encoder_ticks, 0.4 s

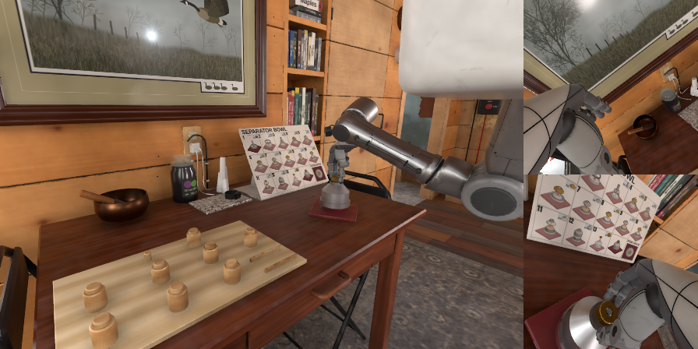R joints 3 20 -7 116 -6 -91 45, 524 -399 124, -2 -1 -100, 81 -58 -1, 39, tips 14 23 134, 26 79 135, 7 78 135, -11 45 66. L joints 81 56 -39 113 70 -105 64, 646 192 603, 0 0 -100, -100 0 0, 104, tips 9 10 133, 25 -112 135, 7 -113 135, -11 -113 131. Torso joints 816. Camera 25 315 351, 76 -60 -25, -62 -79 0
2078,2279,1972,3372,1978,1016,2565,39,14,23,134,26,79,135,7,78,135,-11,45,66,2973,2690,1605,3332,2849,849,2780,104,9,10,133,25,-112,135,7,-113,135,-11,-113,131,816

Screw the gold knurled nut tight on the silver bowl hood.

2030,2501,1986,3396,2458,1251,2150,38,14,24,134,26,79,135,7,78,135,-10,44,71,2973,2689,1605,3331,2848,850,2780,104,9,10,133,25,-112,135,7,-113,135,-11,-113,131,816
